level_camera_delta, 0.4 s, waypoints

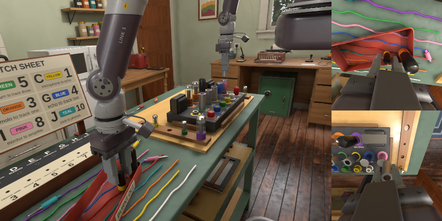R 281 189 1032, 0 100 0, 40 0 92, 28. L -130 314 413, -1 100 0, 57 0 82, 33. Base. Camera 372, -2 36 93, 100 6 0

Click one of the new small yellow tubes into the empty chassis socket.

R501500500500500500490 L505435524500500500504
